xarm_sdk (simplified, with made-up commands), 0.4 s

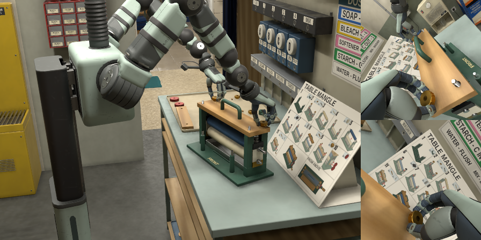R 528 -199 1059, 1 -2 -100, 100 -5 1, 18, tips 13 26 104, 21 56 105, 5 57 105, -8 34 52. L 494 99 1059, 1 -6 -100, -39 92 -6, 19, tips 13 -22 104, 21 -55 106, 5 -52 105, -8 -34 51. Base. Camera -152 -1341 1605, 30 88 -38, 94 -34 -3
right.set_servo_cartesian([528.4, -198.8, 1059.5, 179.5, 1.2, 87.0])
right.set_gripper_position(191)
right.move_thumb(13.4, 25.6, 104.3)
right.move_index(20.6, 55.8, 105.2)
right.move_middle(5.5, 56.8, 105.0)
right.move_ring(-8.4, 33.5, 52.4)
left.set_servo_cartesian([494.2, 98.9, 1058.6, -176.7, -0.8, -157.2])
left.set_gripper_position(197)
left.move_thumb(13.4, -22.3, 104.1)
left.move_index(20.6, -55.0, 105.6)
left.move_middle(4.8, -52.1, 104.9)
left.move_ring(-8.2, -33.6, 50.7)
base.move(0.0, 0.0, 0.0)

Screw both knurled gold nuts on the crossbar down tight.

right.set_servo_cartesian([529.8, -198.6, 1058.9, 179.8, 1.6, 76.8])
right.set_gripper_position(33)
right.move_thumb(14.8, 47.9, 95.9)
right.move_index(18.5, 44.9, 102.2)
right.move_middle(4.8, 45.5, 101.0)
right.move_ring(-8.4, 33.6, 49.6)
left.set_servo_cartesian([495.3, 99.6, 1057.7, -177.0, -0.8, -160.2])
left.set_gripper_position(36)
left.move_thumb(14.7, -44.5, 96.0)
left.move_index(17.8, -40.2, 100.7)
left.move_middle(4.9, -43.6, 101.4)
left.move_ring(-8.2, -34.7, 47.7)
base.move(0.0, 0.1, 0.0)
